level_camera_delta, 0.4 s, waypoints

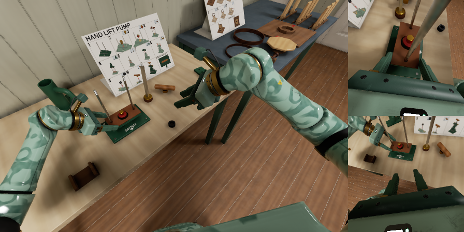R 24 349 340, -65 71 27, 38 0 92, 40. L -265 518 376, 54 69 48, 66 0 -75, 71. Base. Head -12 52. Camera 584, 0 79 62, 100 0 0

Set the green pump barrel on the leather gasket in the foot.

R500500500 L500499500500499499517 B500500500
